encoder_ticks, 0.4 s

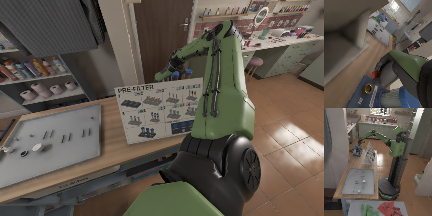R joints -46 119 69 55 72, 485 -485 111, 6 -1 -100, 54 84 3, 22, tips 15 28 124, 23 65 125, 6 66 125, -10 43 56. Torso joints 629. Base. Head -49 48. Camera 102 -59 562, 44 -50 -75, -75 -66 0
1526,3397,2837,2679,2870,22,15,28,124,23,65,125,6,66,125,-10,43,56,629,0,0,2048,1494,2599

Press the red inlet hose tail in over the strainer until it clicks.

1514,3378,2801,2728,2682,7,17,47,118,22,55,122,6,58,122,-10,43,56,629,0,0,2048,1494,2599
